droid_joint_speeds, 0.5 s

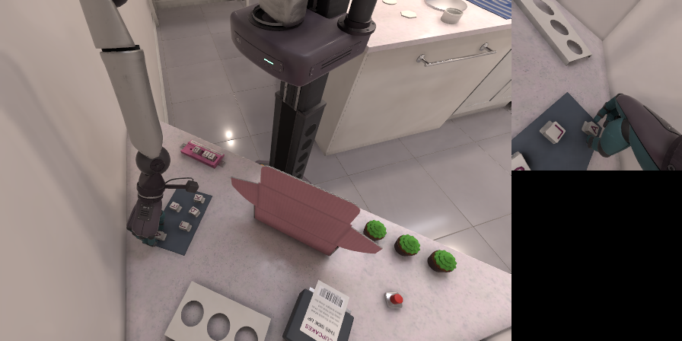R joints 12 85 24 85 -8 -18 -51, 579 120 28, 9 -11 -99, 75 66 0, 15, tips 15 26 124, 15 68 126, 7 43 74, -10 40 66, -22 39 60. Torso joints 929. Base. Camera 513 475 693, -36 -44 -82, -78 63 1

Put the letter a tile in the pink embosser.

[0.00, 0.01, 0.00, 0.00, -0.01, 0.00, 0.00, 0.92, 0.000, 0.010, 0.000, 0.000, -0.011, 0.000, 0.000, 0.000, 0.000, 0.000, 0.000, 0.000, 0.000, 0.000, 0.000, 0.000, 0.000, 0.000, 0.000]
